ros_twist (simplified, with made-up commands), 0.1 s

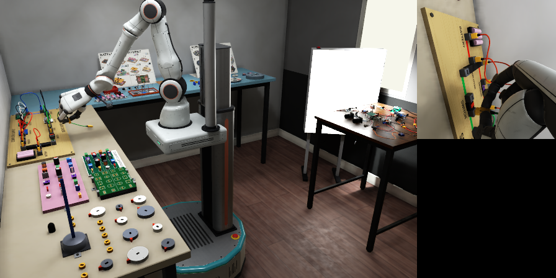R 536 -271 952, 29 -60 -75, 92 37 6, 0, tips 25 54 154, 30 77 157, 9 64 89, -14 61 79, -31 59 72. Base. Camera 621 1492 1516, -41 -82 -39, -89 45 -2

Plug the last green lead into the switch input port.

twist: {linear: {x: 0.058, y: -0.032, z: -0.016}, angular: {x: -0.22, y: -0.12, z: -0.33}}
gripper: {position: 0.000}
thumb: {thumb_x: 0.009, thumb_y: 0.011, thumb_z: -0.007}
index: {index_x: 0.000, index_y: 0.000, index_z: 0.000}
middle: {middle_x: 0.000, middle_y: 0.000, middle_z: 0.000}
ring: {ring_x: 0.000, ring_y: 0.000, ring_z: 0.000}
little: {little_x: 0.000, little_y: 0.000, little_z: 0.000}
cmd_vel: {linear: {x: 0.000, y: 0.000}, angular: {z: 0.00}}
